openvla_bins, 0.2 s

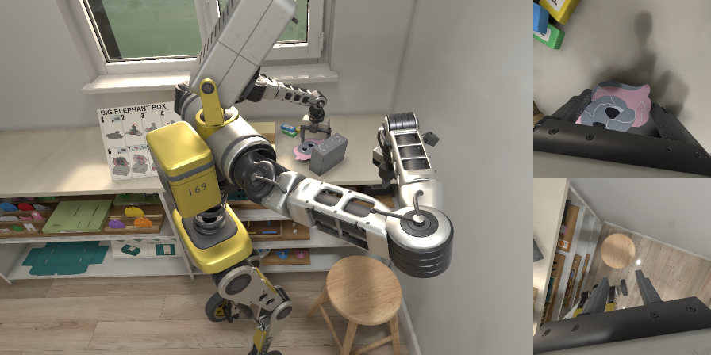R 327 30 843, 23 64 73, 53 55 -65, 46. L 215 -158 1472, 6 74 67, 92 22 -32, 102. Base. Camera 923, -5 -74 -67

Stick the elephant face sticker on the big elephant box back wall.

128 128 128 128 128 128 108 129 133 132 128 128 128 223 128 128 128
